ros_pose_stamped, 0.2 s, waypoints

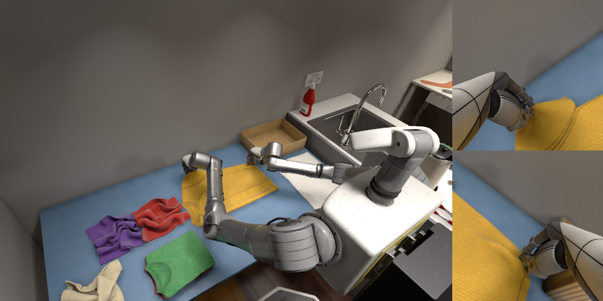R 730 -170 31, 9 0 -100, 100 -1 9, 0, tips 21 61 127, 27 64 136, 6 50 131, -11 55 131. L 817 166 59, 8 1 -100, -100 0 -8, 0, tips 20 -54 129, 26 -64 136, 6 -58 134, -11 -55 131. Base. Camera -95 582 1081, 62 -43 -66, -53 -85 5
right_pose: {position: {x: 0.7304, y: -0.1705, z: 0.0310}, orientation: {x: 0.708, y: 0.705, z: 0.032, w: 0.031}}
right_gripper: {position: 0.0000}
right_thumb: {thumb_x: 0.0208, thumb_y: 0.0606, thumb_z: 0.1275}
right_index: {index_x: 0.0268, index_y: 0.0642, index_z: 0.1362}
right_middle: {middle_x: 0.0062, middle_y: 0.0496, middle_z: 0.1305}
right_ring: {ring_x: -0.0114, ring_y: 0.0547, ring_z: 0.1313}
left_pose: {position: {x: 0.8169, y: 0.1663, z: 0.0585}, orientation: {x: -0.708, y: 0.705, z: -0.028, w: 0.032}}
left_gripper: {position: 0.0000}
left_thumb: {thumb_x: 0.0196, thumb_y: -0.0544, thumb_z: 0.1292}
left_index: {index_x: 0.0263, index_y: -0.0635, index_z: 0.1358}
left_middle: {middle_x: 0.0065, middle_y: -0.0583, middle_z: 0.1344}
left_ring: {ring_x: -0.0109, ring_y: -0.0546, ring_z: 0.1313}
base: {forward: 0.0000, left: 0.0000, turn_left: 0.000}

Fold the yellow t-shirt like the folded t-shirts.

right_pose: {position: {x: 0.7288, y: -0.1703, z: 0.0342}, orientation: {x: 0.708, y: 0.705, z: 0.035, w: 0.033}}
right_gripper: {position: 0.0006}
right_thumb: {thumb_x: 0.0227, thumb_y: 0.0819, thumb_z: 0.1131}
right_index: {index_x: 0.0203, index_y: 0.0359, index_z: 0.1230}
right_middle: {middle_x: 0.0060, middle_y: 0.0477, middle_z: 0.1295}
right_ring: {ring_x: -0.0114, ring_y: 0.0546, ring_z: 0.1313}
left_pose: {position: {x: 0.8131, y: 0.1666, z: 0.0665}, orientation: {x: -0.708, y: 0.705, z: -0.034, w: 0.037}}
left_thumb: {thumb_x: 0.0226, thumb_y: -0.0814, thumb_z: 0.1120}
left_index: {index_x: 0.0209, index_y: -0.0373, index_z: 0.1236}
left_middle: {middle_x: 0.0060, middle_y: -0.0473, middle_z: 0.1291}
left_ring: {ring_x: -0.0109, ring_y: -0.0545, ring_z: 0.1313}
